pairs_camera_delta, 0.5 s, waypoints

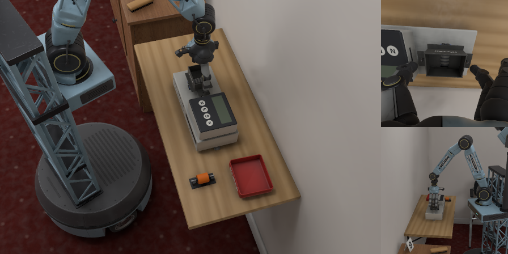R 38 -220 1649, -3 54 84, -29 -81 51, 129, tips 0 -78 176, 30 125 157, 0 74 178, -30 125 157. Camera 2230, 3 -54 -84

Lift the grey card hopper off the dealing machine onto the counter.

position x=-1 y=+6 z=+8 rotation rx=+0.2 ry=-0.1 rz=+0.0 grip=-32 thumb thumb_x=+0 thumb_y=+13 thumb_z=+0 index index_x=+0 index_y=+0 index_z=+0 middle middle_x=+0 middle_y=-20 middle_z=+0 ring ring_x=+0 ring_y=+0 ring_z=+0
